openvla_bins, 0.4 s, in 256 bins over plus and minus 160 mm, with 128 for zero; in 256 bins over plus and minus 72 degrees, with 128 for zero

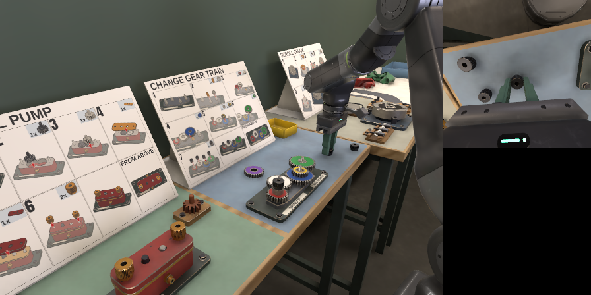R 343 6 992, 1 91 42, -70 30 -65, 26. Camera 442, -1 -91 -42

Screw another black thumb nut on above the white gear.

124 118 117 128 118 124 0
